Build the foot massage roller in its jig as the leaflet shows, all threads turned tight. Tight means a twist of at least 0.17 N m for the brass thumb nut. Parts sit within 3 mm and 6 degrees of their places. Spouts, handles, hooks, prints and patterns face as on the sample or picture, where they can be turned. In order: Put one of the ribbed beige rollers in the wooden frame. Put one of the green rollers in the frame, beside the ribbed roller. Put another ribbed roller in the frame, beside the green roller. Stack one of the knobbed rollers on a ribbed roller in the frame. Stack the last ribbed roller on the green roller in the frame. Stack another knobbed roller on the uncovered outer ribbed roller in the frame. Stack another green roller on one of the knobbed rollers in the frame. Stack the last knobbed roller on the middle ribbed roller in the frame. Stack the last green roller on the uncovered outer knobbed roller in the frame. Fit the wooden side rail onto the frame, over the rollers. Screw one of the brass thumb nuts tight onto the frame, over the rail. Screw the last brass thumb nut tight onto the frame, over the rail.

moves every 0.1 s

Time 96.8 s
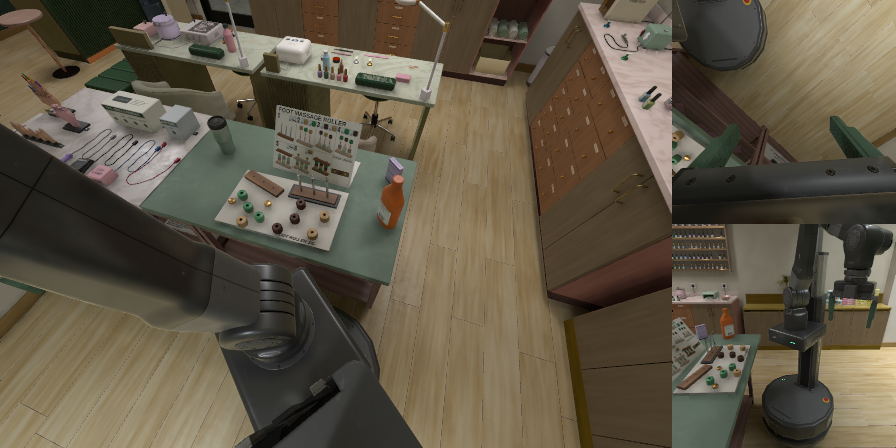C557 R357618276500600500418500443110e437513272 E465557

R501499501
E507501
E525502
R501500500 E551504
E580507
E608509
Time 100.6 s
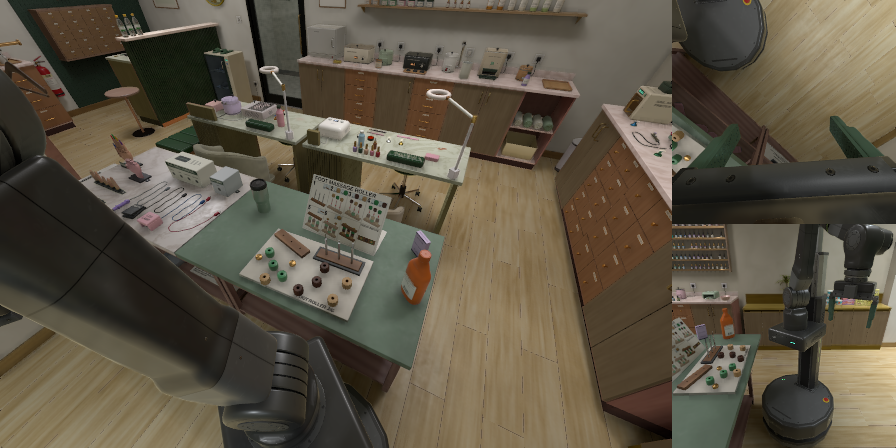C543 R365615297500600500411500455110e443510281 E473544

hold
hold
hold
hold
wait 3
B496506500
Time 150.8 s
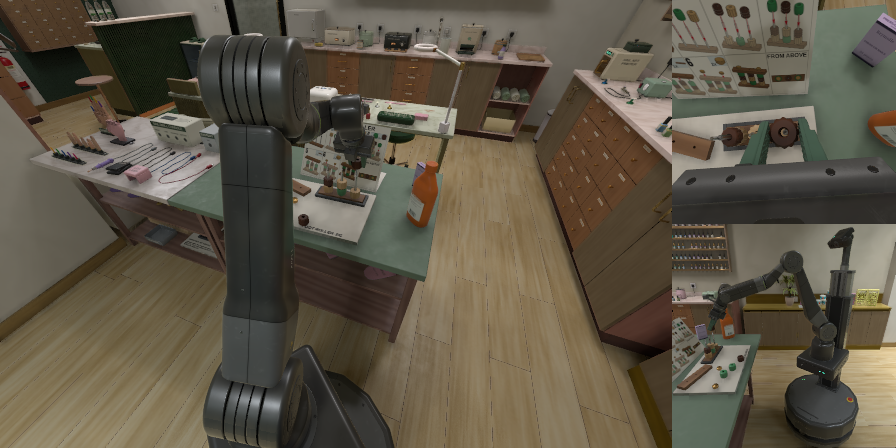C543 R516609436517587547594500465033e477522329 E468543

hold
R500506499
R500513499
R499521500
R499526499
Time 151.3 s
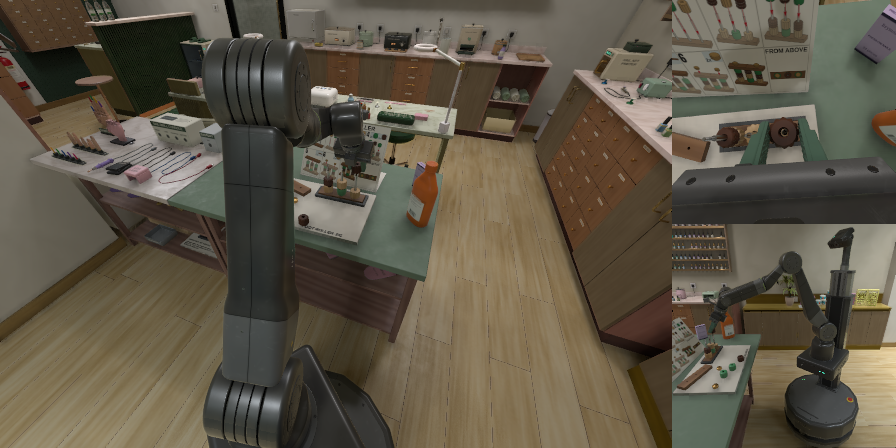C543 R516614437517587547594500465033e477523331 E468543

R500528499
R500527499
R499525499
R499521499
R500516499
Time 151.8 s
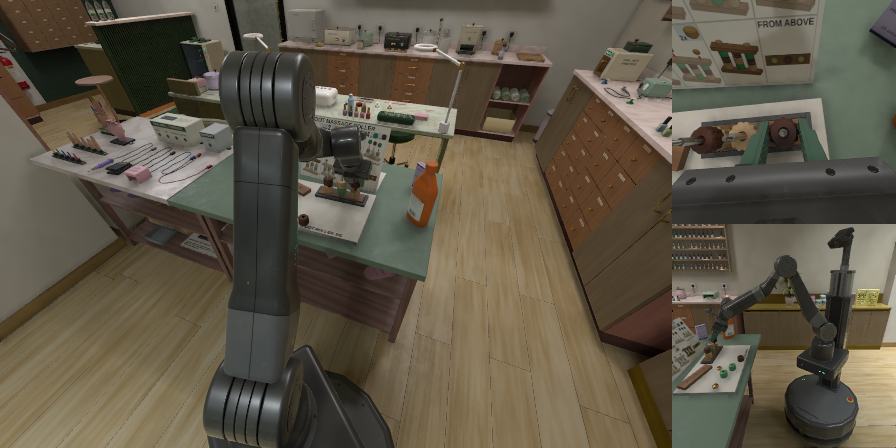C543 R516629437517587547594500465033e478527337 E468543

R500511499
R500504499
hold
hold
R500502498500500500510
R500502498500500500506
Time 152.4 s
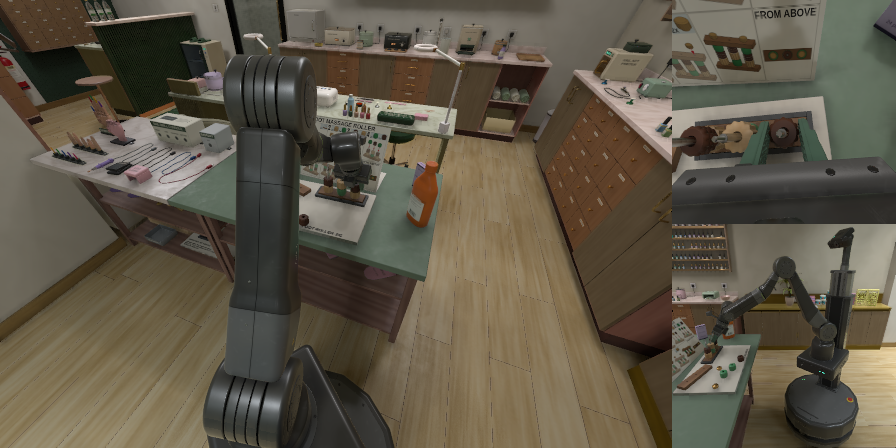C543 R516631437517586547594500465033e478528338 E468543

hold
hold
hold
R499498499
R498494495
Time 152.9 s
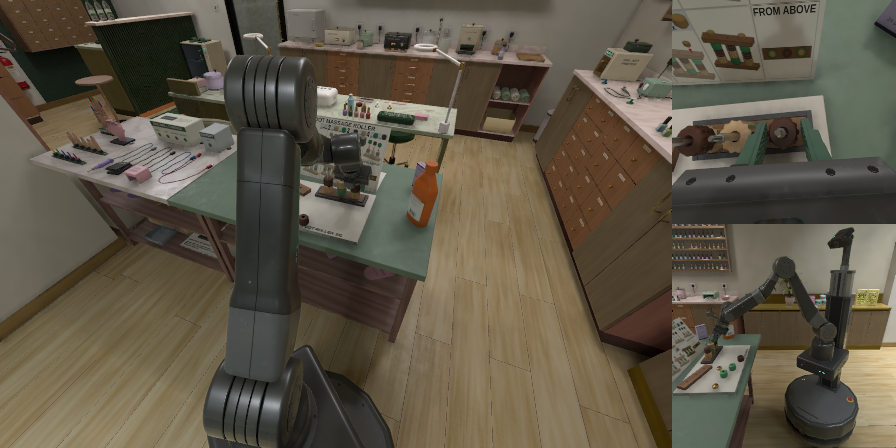C543 R516632436517587547594500465039e478528338 E468543

R495489489
R491481480
R487474472
R479474469500500500509
R468481472
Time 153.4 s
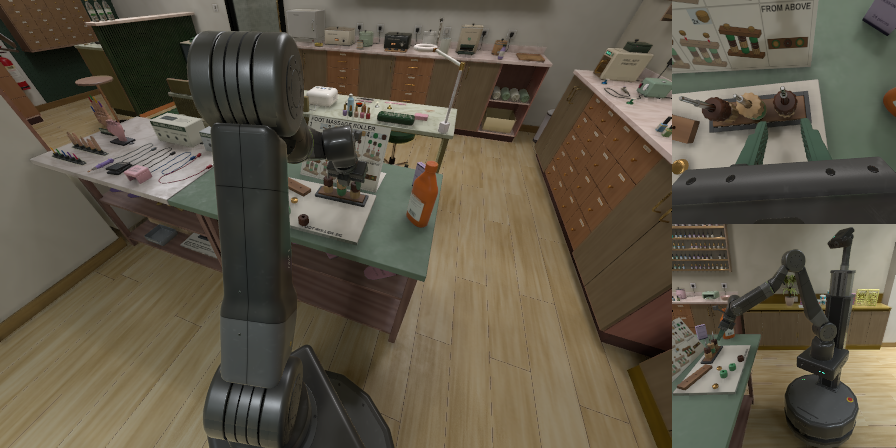C543 R510622425517586547594500465039e475520325 E468543

R460492479
R455502488
R453509495
R452512497
R452513497
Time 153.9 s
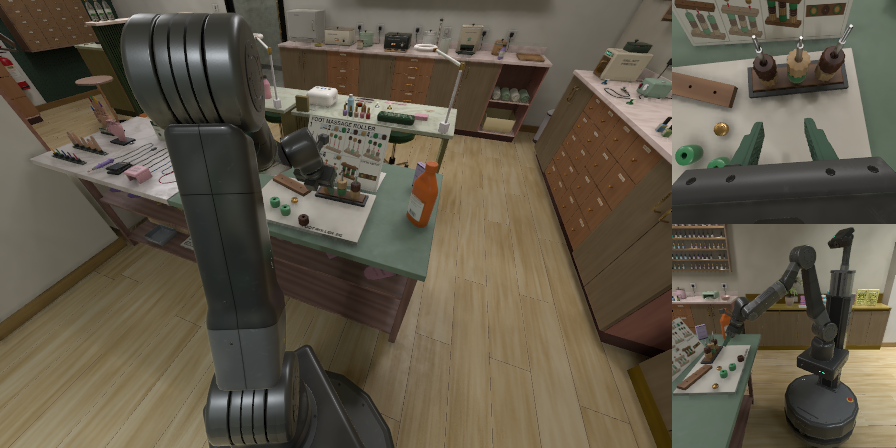C543 R486623419518586547594500465048e466517319 E468543

R452512498
R453511498
R454512497
R460511498
R470507498
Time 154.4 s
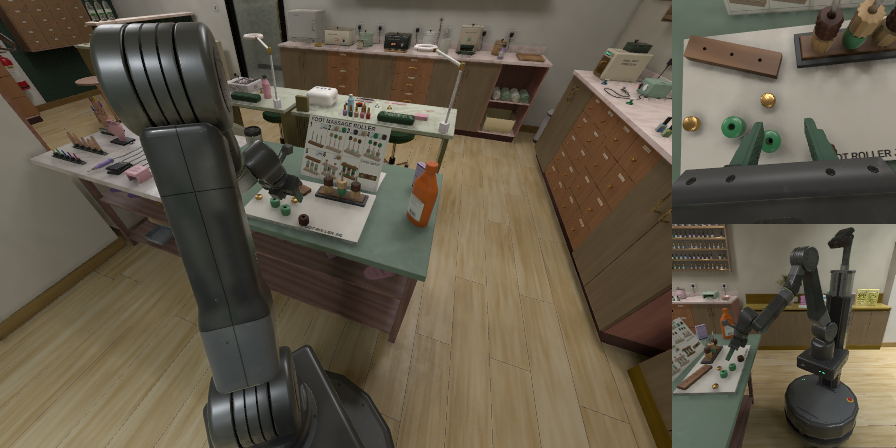C543 R461630418518586547594500465048e456519322 E468543

R482504498
hold
hold
hold
hold
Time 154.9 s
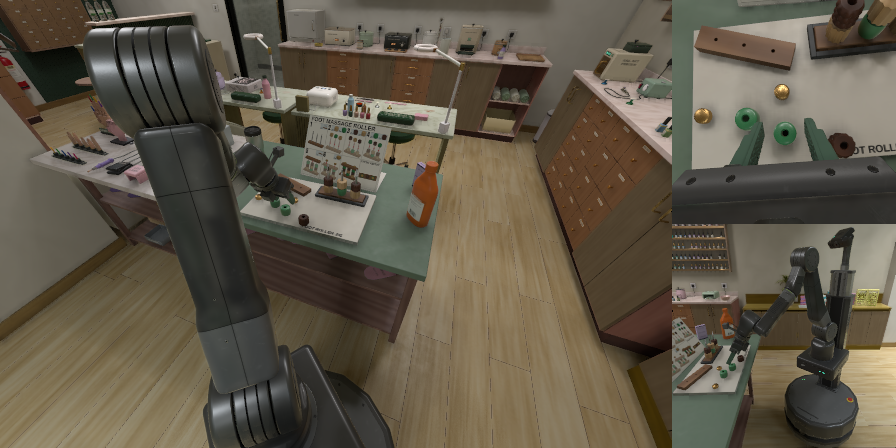C543 R457631418517587547594500465048e454520323 E468543

R500510499
R499520499
R499524499
R500521499
R500513499
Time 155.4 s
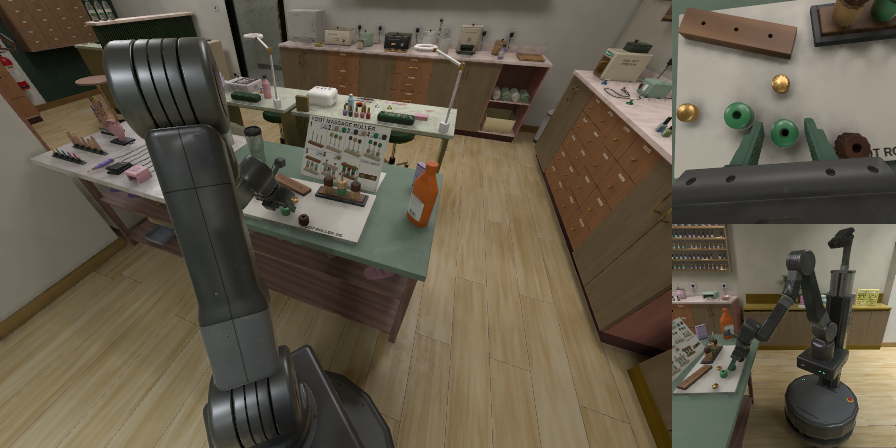C543 R456641418517587547594500465048e453523329 E468543

hold
R500499499500500500500
R500499499500500500460
R500499499500500500460
R500499499500500500460
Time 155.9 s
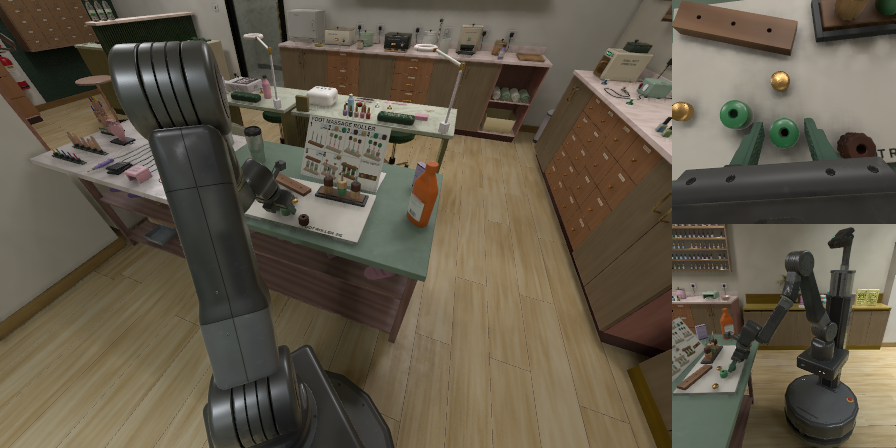C543 R456642418517587547594500465048e453524330 E468543

hold
R500499499500500500460
R500499499500500500490
R500499499500500500490
R500499499500500500490
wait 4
R501488499
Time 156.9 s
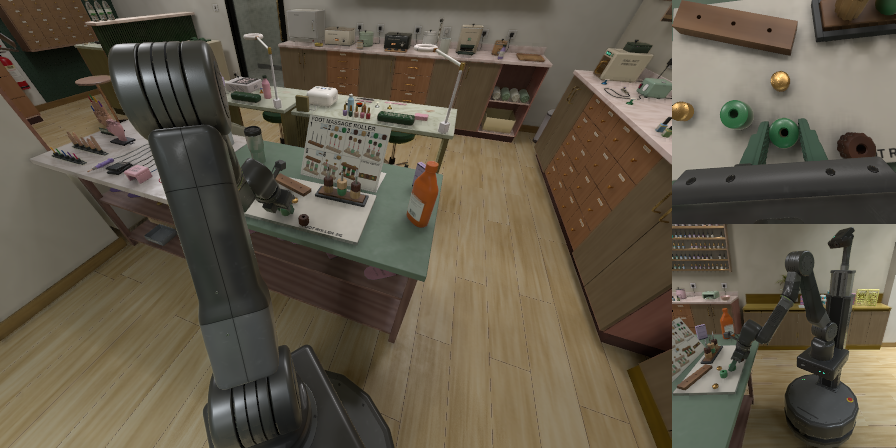C543 R456642418517587547594500465034e453524330 E468543

R501476500
R503462502
R508454505
R517455511
R525460518
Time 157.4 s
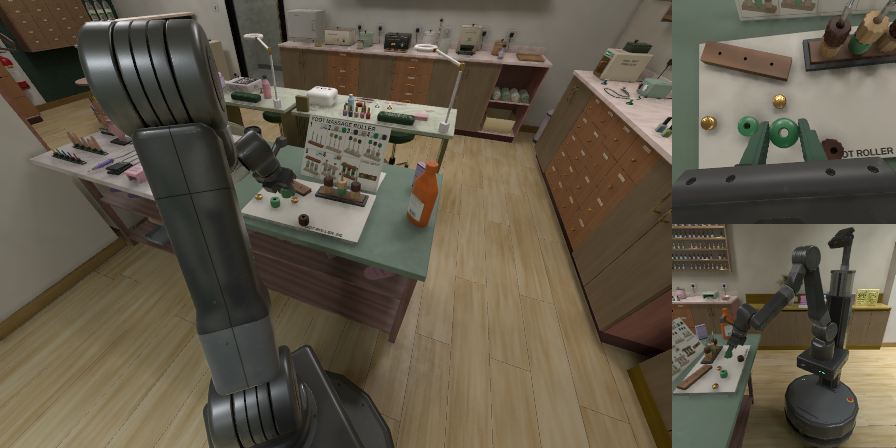C543 R460623421517587547594500465034e457518320 E468543

R530465523
R533468524
R535472525
R537477527
R538487528
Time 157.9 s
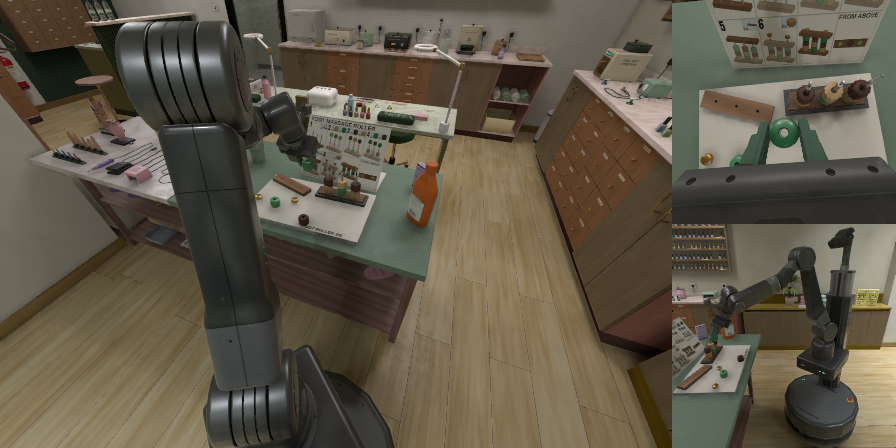C543 R478607435517587546594500465034e463519323 E468543

R538496528
R530504522
R520507514
R509504506
hold
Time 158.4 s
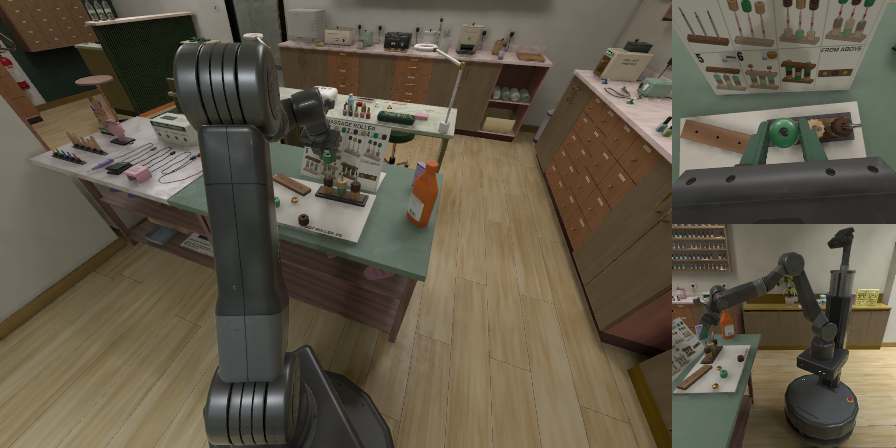C543 R492609445517587546594500465034e468524333 E468543

hold
hold
hold
R500499499
R500502498
R500508498
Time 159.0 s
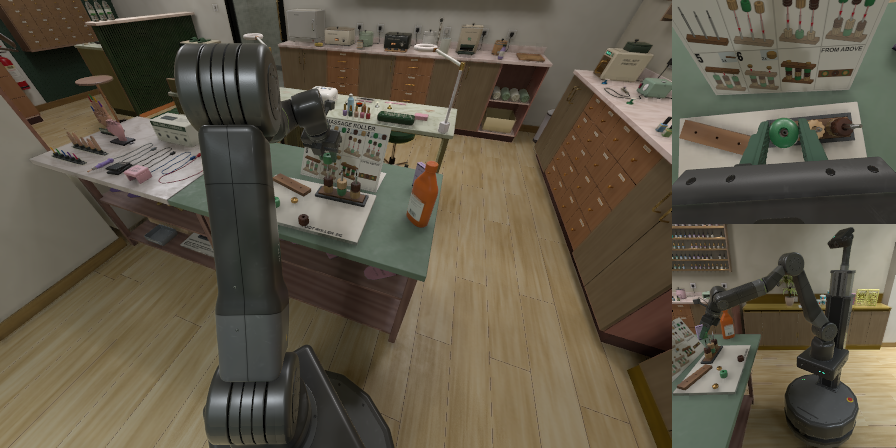C543 R492610445517587547594500465034e468525333 E468543

R500516498
R500522499
R500524499
R500521499
R500518498
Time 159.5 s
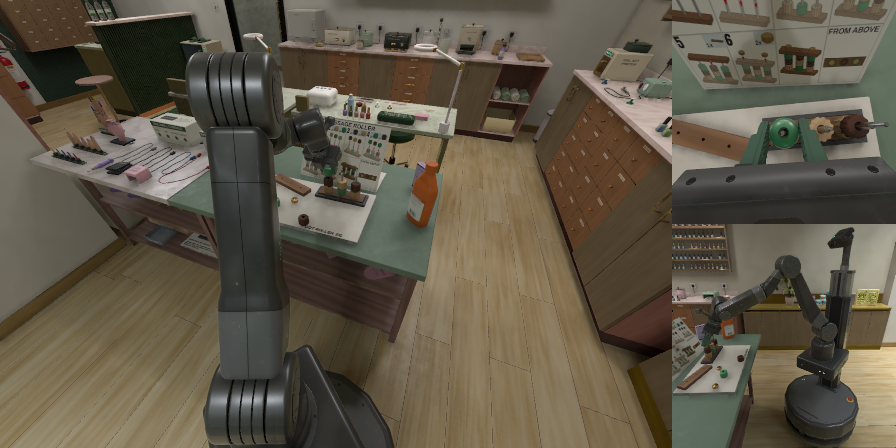C543 R492622445517587546594500465034e468527337 E468543

R500512498
R500507498
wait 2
R500502499500500500510
R500502499500500500507
hold
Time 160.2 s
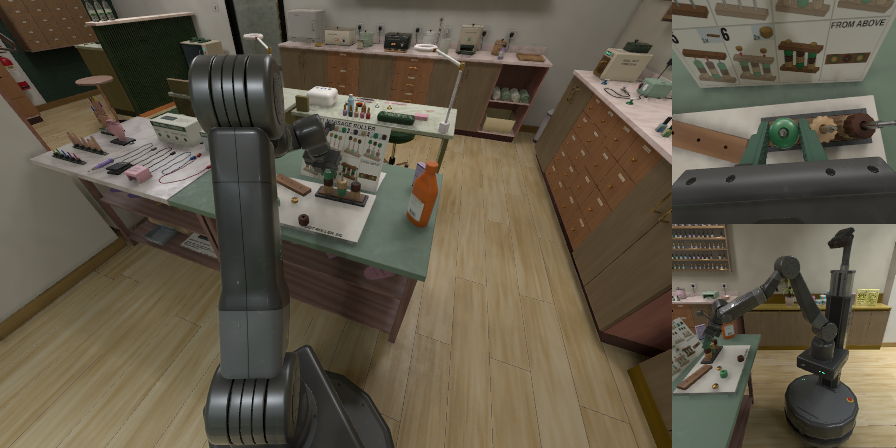C543 R492624445518586547594500465034e468528339 E468543

hold
hold
hold
R498495493
R494489484500501500500
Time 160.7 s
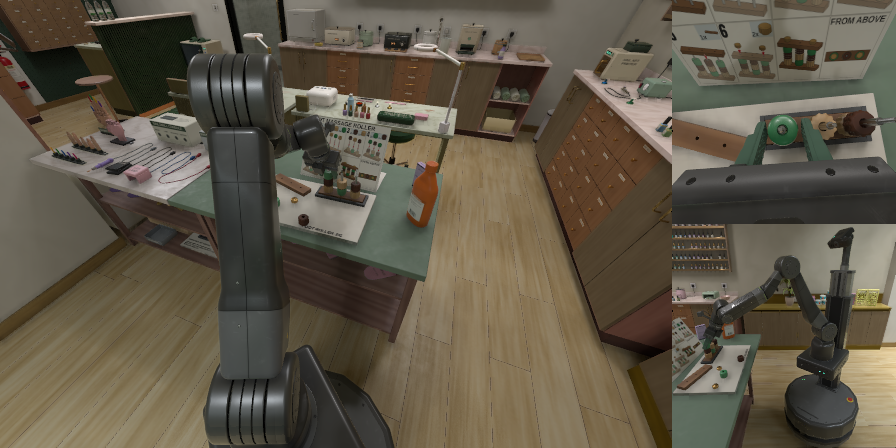C543 R492624443518587547594500465041e468528338 E468543

R488487472500502500508
R483492461500503500500
R479500455500503500500
R477510454500503500500
R477517454500504500500
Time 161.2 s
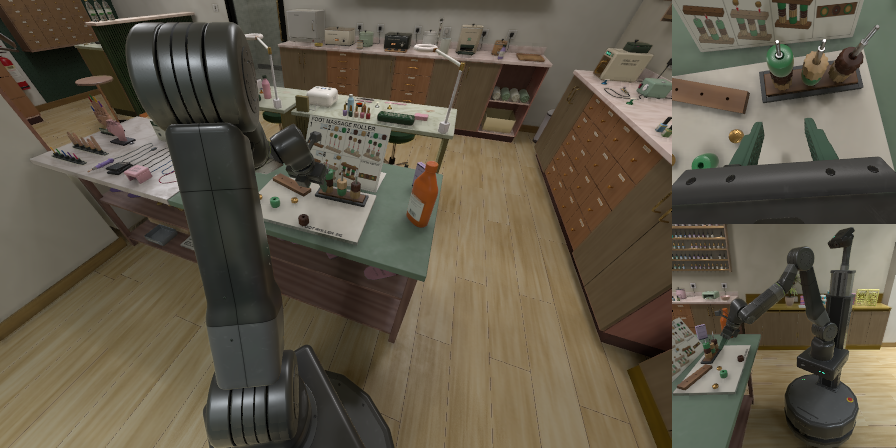C543 R482624422520586546592500460049e464519323 E468543

R477519455500504500500
R479516461500503500500
R484512470
R490508481499502501500
R496503491
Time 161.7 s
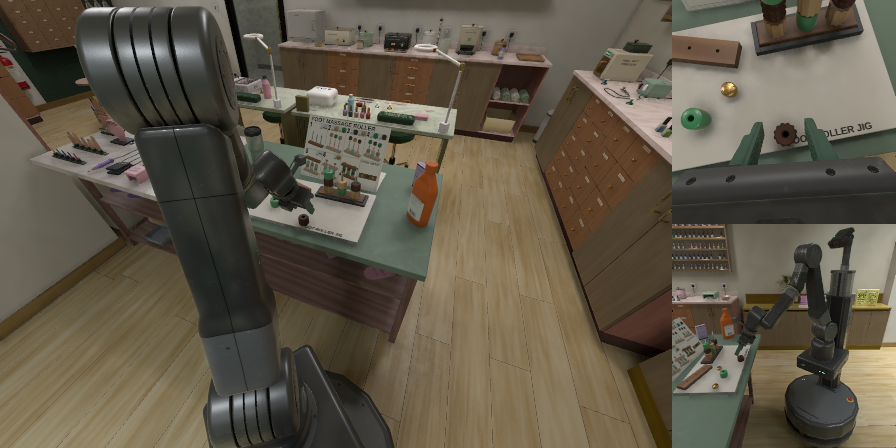C543 R473631406522587545589500455049e461516315 E468543

R499500498500500500500
hold
hold
hold
R500511499
R500521499
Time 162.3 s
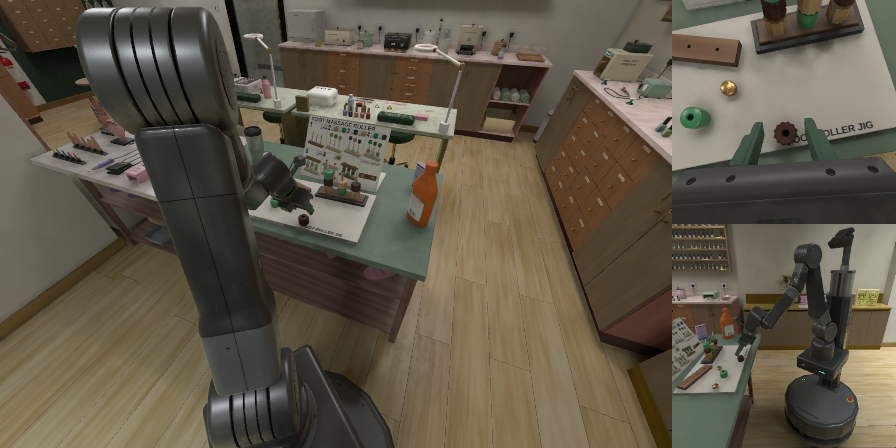C543 R473633406522587545590500456049e461516317 E468543

R500525499
R500522498
R500513498
R500504499
hold
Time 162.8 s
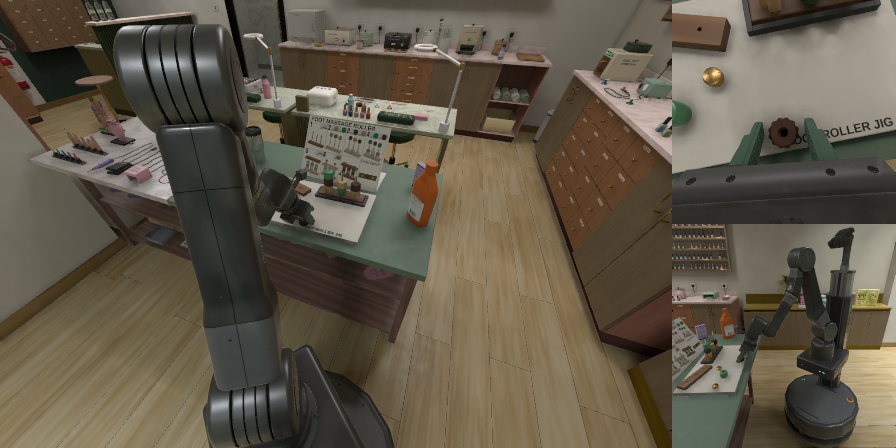C543 R473642405522587545590500456049e461520324 E468543

R500499499500500500460
R500500499500500500460
R500500499500500500460
hold
R500499500500500500467
hold
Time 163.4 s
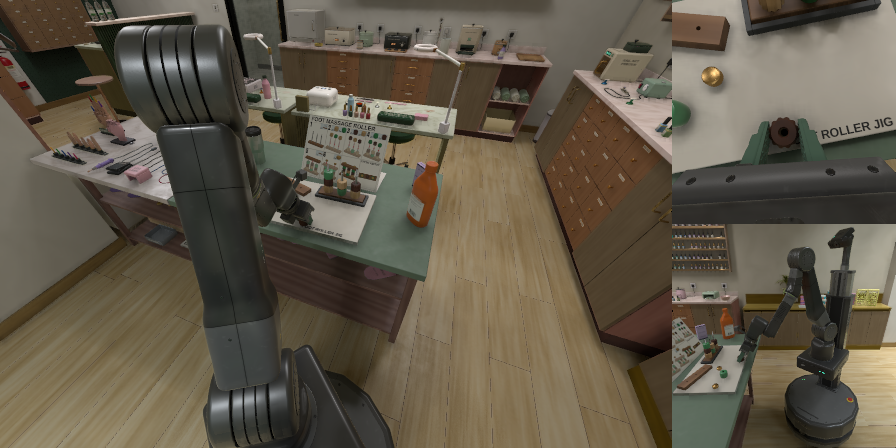C543 R473642405522587545590500456033e461520324 E468543

hold
hold
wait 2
R500489499
R501478500
R506468505500499500500
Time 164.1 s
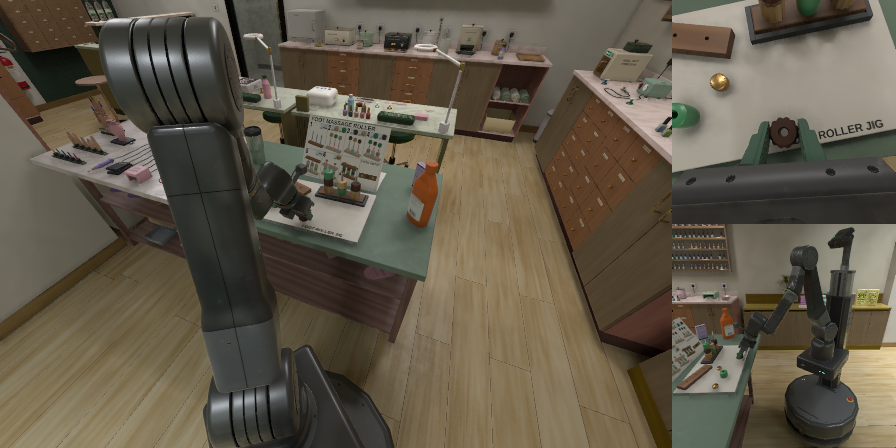C543 R474636406522587545590500456033e461518320 E468543

R512462513500498500500
R519464522500498500500
R524470528500498500500
R527473530500497499500
R528473531500497499500
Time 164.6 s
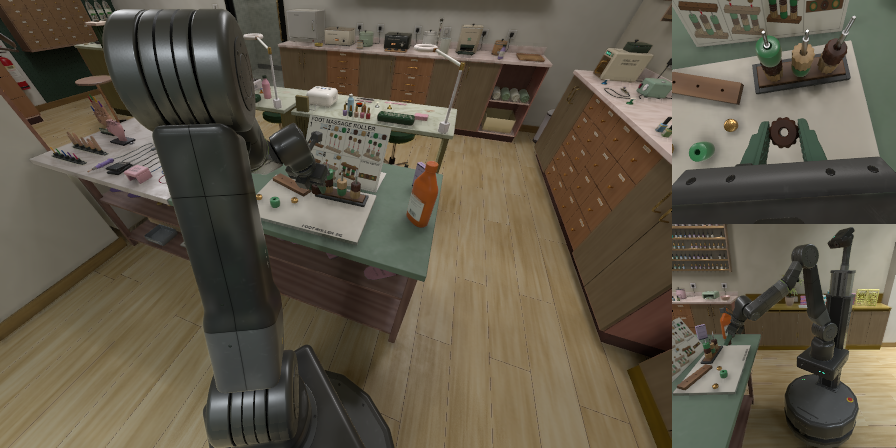C543 R485619420520587545592500460033e465516317 E468543

R528474531501498500500
R529477532501498500500
R530482533500497499500
R529486532500497499500
R523491525
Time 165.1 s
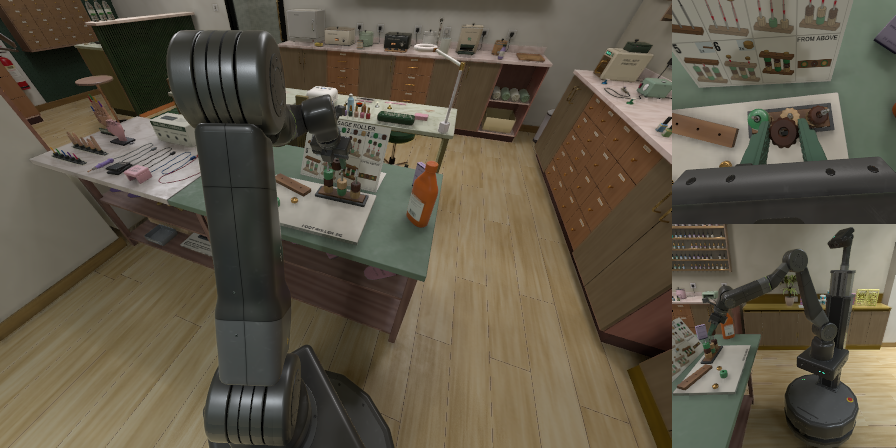C543 R501609438518587546593500465033e470521327 E468543

R516496517501499500500
R507498508
R502498501
hold
hold
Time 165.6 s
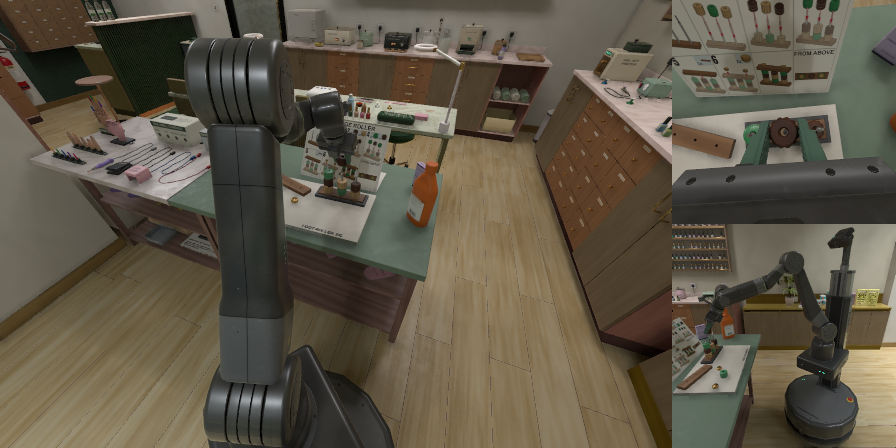C543 R504609441517587547594500465033e472523331 E468543

R500506499
R499513499
R499520499
R499524498
R500523498
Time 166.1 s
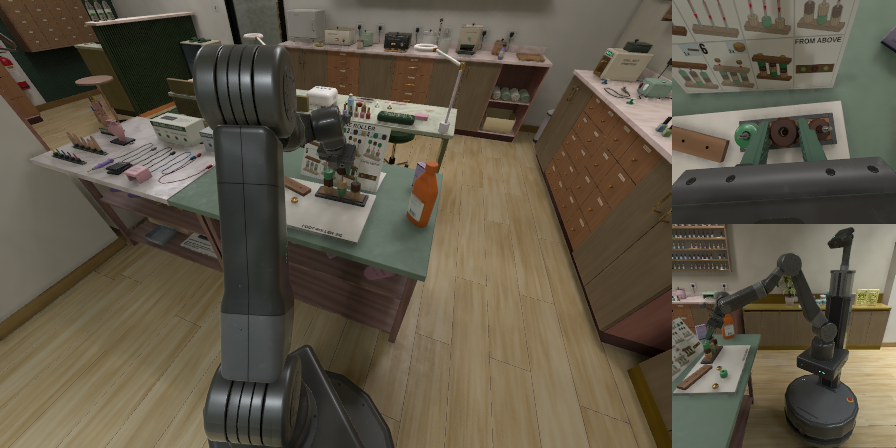C543 R504619441517587547594500465033e472525334 E468543

R500520499
R500514499
R500510499
R500505499
hold
hold
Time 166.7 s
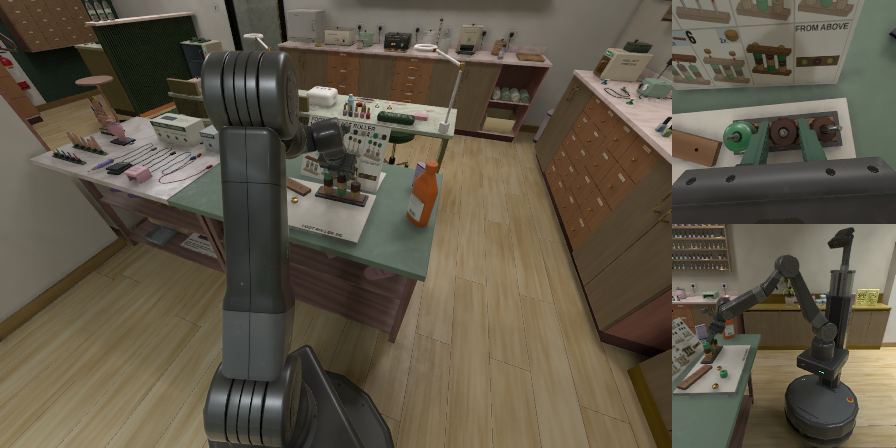C543 R504624441518586547594500465033e473527337 E468543

R499502499500500500510
R499502499500500500506
hold
hold
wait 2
R498495495
